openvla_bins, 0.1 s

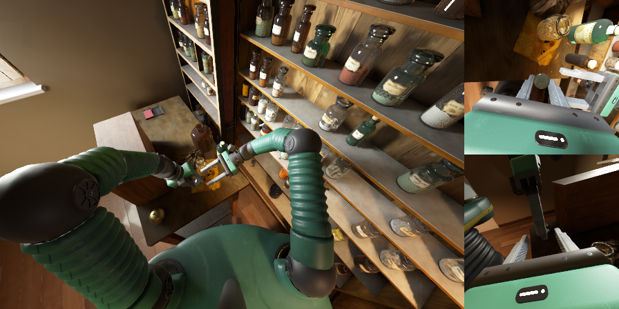R -121 106 730, -85 52 2, -45 -74 50, 64. L -165 128 726, 34 38 86, 83 -55 -8, 36. Base. Camera 848, 0 -56 -83

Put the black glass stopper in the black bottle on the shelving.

120 133 130 128 128 128 148 128 128 128 128 128 128 55 128 128 128
